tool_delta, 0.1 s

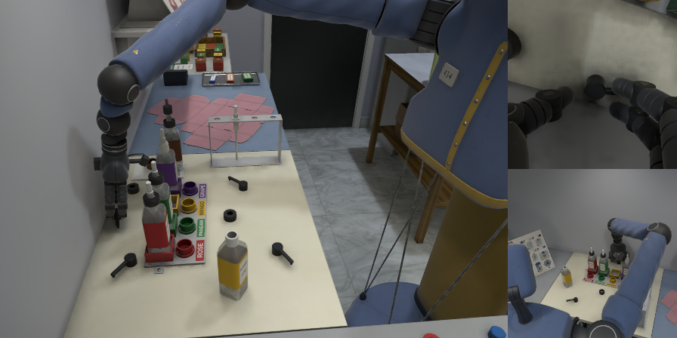R -377 667 828, -17 99 -1, 30 5 -95, 42, tips 0 -33 176, 15 31 178, -15 32 178. Base. Camera 710, 0 55 83, 100 0 0

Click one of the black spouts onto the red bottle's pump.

R500501504500500500499t500500500i500500500m500500500 B500500500
